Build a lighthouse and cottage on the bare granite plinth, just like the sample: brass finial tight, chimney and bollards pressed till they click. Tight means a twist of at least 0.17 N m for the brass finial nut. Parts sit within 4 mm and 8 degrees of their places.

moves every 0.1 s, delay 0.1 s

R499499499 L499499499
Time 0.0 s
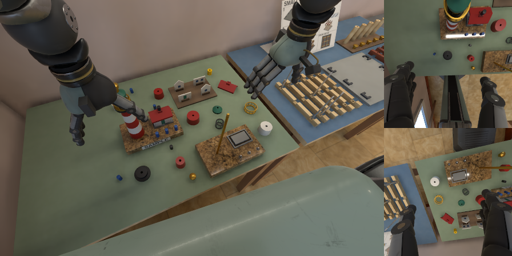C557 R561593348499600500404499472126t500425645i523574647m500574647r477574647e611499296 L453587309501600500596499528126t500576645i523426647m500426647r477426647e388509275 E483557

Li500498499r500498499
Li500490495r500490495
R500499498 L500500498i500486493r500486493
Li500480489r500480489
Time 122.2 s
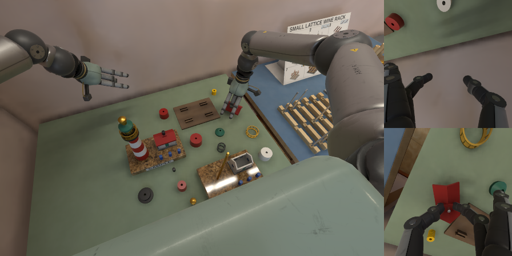C557 R553666388497600495451494413012t500486644i523590639m500515646r477588639e590560335 L411626388506582557400504504062t500540645i523402633m500461647r477404635e382551278 E479557

R499474443500487500500i500498501r500493504e538483482
R497474440499486500500i500499500r500493504e532487482
R496473438499485500500i500499500r500493503
R495473438499484500500i500497501
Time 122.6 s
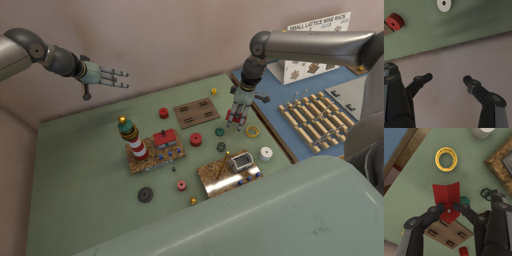C557 R552654363498600495470494405012t500486644i523586641m500515646r477581644e606553326 L411625389506582557400504504062t500540645i523402633m500461647r477404635e382551278 E479557

R494474439499483500500i500496502
R494476438499482500500i500495502r500499501e514488488 Le501501502
R496484442499481500500t500519491i500495502
R497493448499479500500
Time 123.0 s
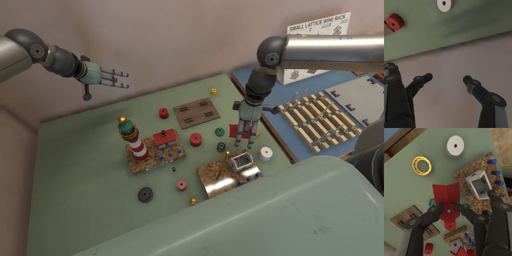C557 R549646338499600494495494400012t500486644i523580644m500515646r477578645e615550319 L411626389506582557400504504062t500540645i523402633m500461647r477404635e382552278 E479557

R500504451499476499500i500497501
R502511454499474499500e501504500
R503511464499478500500e499503501
R501506476499486500500
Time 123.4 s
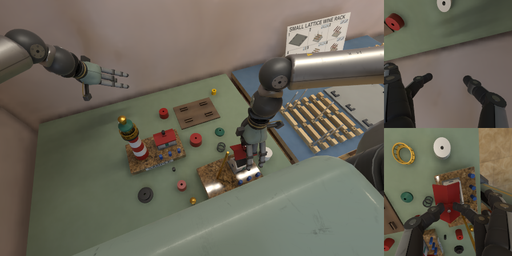C557 R550648319502600494530493405012t500486644i523578645m500515646r477578645e616551318 L411625389506582557400504504062t500540645i523402633m500461647r477404635e382551278 E479557

R500503487499493500500
hold
hold
R500499499
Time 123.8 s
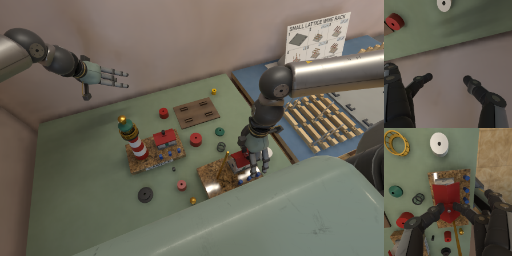C557 R550649316502600493536493407012t500486644i523578645m500515646r477578645e616551318 L411625389506582557400504504062t500540645i523402633m500461647r477404635e382551278 E479557

hold
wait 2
R500500499
hold
hold
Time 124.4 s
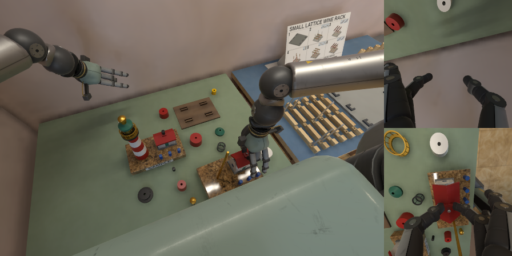C557 R550649316502600493536493407012t500486644i523578645m500515646r477578645e616552318 L411625389506582557400504504062t500540645i523402633m500461647r477404635e382551278 E479557

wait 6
R499500500
R499502501
R499504501500500499500
R499504500
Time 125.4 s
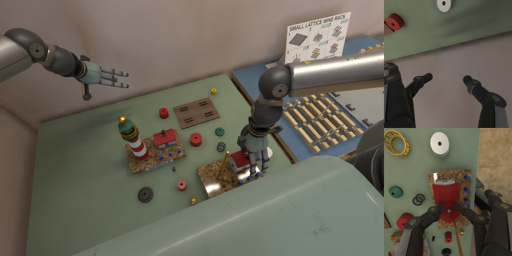C557 R550650317503600493536492407012t500486644i523578645m500515646r477578645e616552318 L411625389506582557400504504062t500540645i523402633m500461647r477404635e382551278 E479557

R500504499
R500505498
R500505498
R499505499
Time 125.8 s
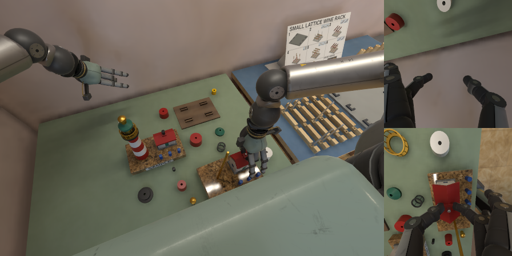C557 R550653317503600493536492407012t500486644i523578645m500515646r477578645e614553319 L411625389506582557400504504062t500540645i523402633m500461647r477404635e382551278 E479557

R499505499
R500505499
R500505499
R500505498
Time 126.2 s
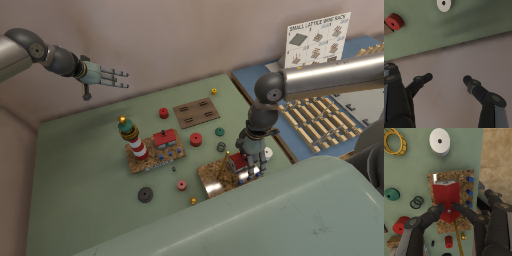C557 R550656317503600493536492407012t500486644i523578645m500515646r477578645e614554319 L411625389506582557400504504062t500540645i523402633m500461647r477404635e382551278 E479557

R500505498
R500504499
hold
hold
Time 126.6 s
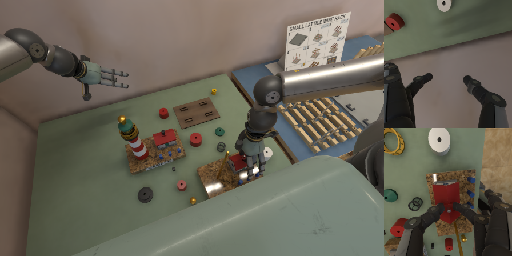C557 R550658317503600493536492407012t500486644i523578645m500515646r477578645e614555320 L411625389506582557400504504062t500540645i523402633m500461647r477404635e382551278 E479557

Rt500518492m500471485
R499500499500499500500t500509497m500485494
Rt500499500m500499500
Rm500501500
hold
Rt500499500m500500499
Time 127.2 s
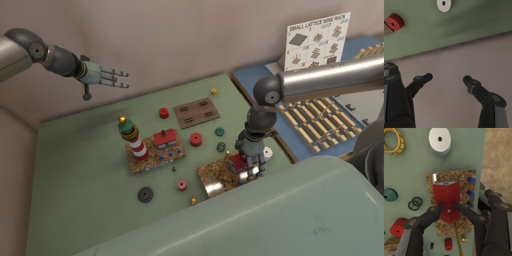C557 R550658317503600493536492407016t500484645i523578645m500517646r477578645e613555320 L411625389506582557400504504062t500540645i523402633m500461647r477404635e382551278 E479557

R500498499t500498500i500502499m500501500r500502499
R500492499t500493500i500505498m500505500r500505498
R500485499500501500500t500489500i500512494m500509500r500514492
R500478500t500491500i500514492m500508500r500514492
R500475503501500500500i500513492m500504500r500513491
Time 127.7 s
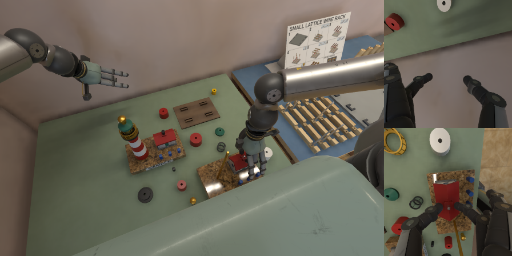C557 R550653317503600493536492407028t500477645i523585642m500523646r477585642e615553319 L411625389506582557400504504062t500540645i523402633m500461647r477404635e382551278 E479557

R498474514503500501500t500498500i500512492r500513491
R498476525505501502500i500509493r500510492
R498481525505501502500i500508494
R498487519503501502500r500504497
